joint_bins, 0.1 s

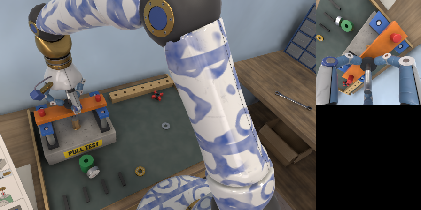R joints -18 32 7 89 -5 61 16, 522 199 962, -1 -1 -100, 98 19 -1, 32, tips 0 -25 132, 21 11 131, -20 11 131. Torso joints 516. Base. Camera 42 229 1453, 56 -40 -73, -47 -88 11

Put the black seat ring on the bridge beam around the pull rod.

128 129 128 129 128 127 128 30 128 128 128 128 128 128 128 128 128 128 128 128 128
